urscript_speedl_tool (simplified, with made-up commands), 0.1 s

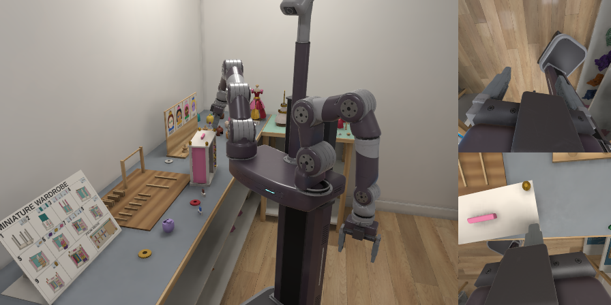R -82 610 1875, -27 96 5, 14 -1 99, 0. L 419 762 977, -1 100 1, -86 -1 51, 94. Base. Camera 867, 0 38 93, 100 1 0

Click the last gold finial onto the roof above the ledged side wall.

right: speedl(in_tool([0.006, -0.001, -0.021, 0.00, 0.00, 0.00]), a=5)
right: rq_move(254)
left: speedl(in_tool([0.000, 0.000, 0.000, 0.00, 0.00, 0.00]), a=5)
left: rq_move(0)
set_base([0.000, 0.000, 0.00])
